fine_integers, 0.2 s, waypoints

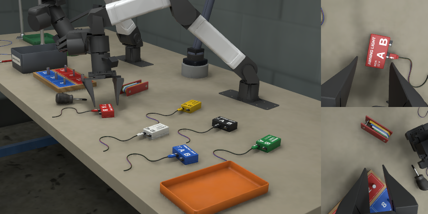R 372 -107 120, -25 54 -80, 64 72 28, 31. L 480 110 28, 10 25 -96, 89 -46 -2, 63. Camera 1172 1123 472, -62 -70 -35, -75 66 2
37206,-10711,11985,-8285,-25006,-6283,3067,47951,11026,2788,-25279,-15411,-3288,6300

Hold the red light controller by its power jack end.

37185,-10711,11963,-8282,-25013,-6268,3067,47882,11111,2036,-25249,-15393,-3296,6300
